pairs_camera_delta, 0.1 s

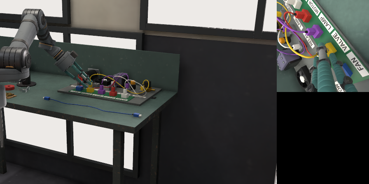R -273 -48 1855, 68 68 27, -33 61 -72, 32. Base. Camera 555, 3 -96 -29

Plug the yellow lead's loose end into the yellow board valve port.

position x=+1 y=+1 z=-2 rotation rx=-0.3 ry=-8.6 rz=+0.3 grip=+4
